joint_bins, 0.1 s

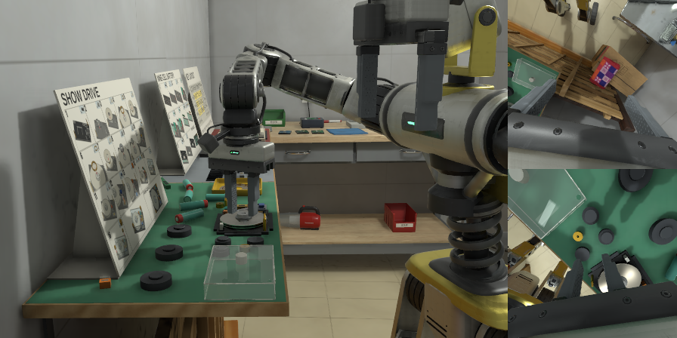R joints 114 37 -108 112 -73 81 22, 392 -124 1077, 0 0 -100, 75 -66 0, 31. L joints 155 54 -114 110 -46 106 -126, 310 240 1285, 0 0 -100, 0 100 0, 110. Torso joints 477. Base. Camera 608 734 1348, -26 -94 -22, -96 27 -2

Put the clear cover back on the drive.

123 118 134 121 126 130 92 72 128 128 128 128 128 128 128 255 128 128 128 128
